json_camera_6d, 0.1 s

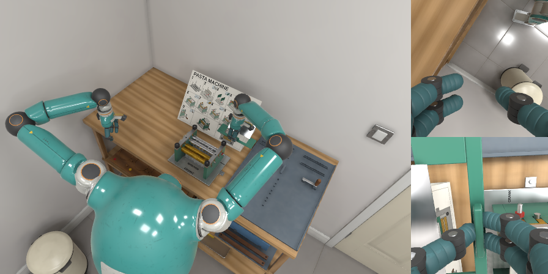R 142 -2 1390, -6 62 78, -55 63 -55, 1, tips 0 -10 144, 12 8 146, -12 8 146. L -432 -13 1327, -6 63 78, -5 78 -63, 30, tips 0 24 145, 12 -24 147, -12 -23 147. Base. Camera 1249, 6 -63 -78
{"right": {"position": [0.142, -0.002, 1.390], "rotation": [0.832, 0.461, -0.308, -0.551, 0.630, -0.547], "gripper": 0.001, "thumb": [0.000, -0.010, 0.144], "index": [0.012, 0.008, 0.146], "middle": [-0.012, 0.008, 0.146]}, "left": {"position": [-0.432, -0.013, 1.327], "rotation": [0.997, 0.073, 0.015, -0.047, 0.775, -0.630], "gripper": 0.030, "thumb": [0.000, 0.024, 0.145], "index": [0.012, -0.024, 0.147], "middle": [-0.012, -0.023, 0.147]}, "base": [0.000, 0.000, 0.000]}

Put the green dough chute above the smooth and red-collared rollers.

{"right": {"position": [0.090, -0.007, 1.383], "rotation": [0.832, 0.463, -0.305, -0.551, 0.630, -0.548], "gripper": 0.000, "thumb": [0.000, 0.027, 0.117], "index": [0.012, -0.022, 0.127], "middle": [-0.012, -0.023, 0.126]}, "left": {"position": [-0.432, -0.013, 1.327], "rotation": [0.997, 0.072, 0.015, -0.047, 0.775, -0.630], "gripper": 0.031, "thumb": [0.000, 0.024, 0.145], "index": [0.012, -0.023, 0.147], "middle": [-0.012, -0.023, 0.147]}, "base": [0.000, 0.000, 0.000]}
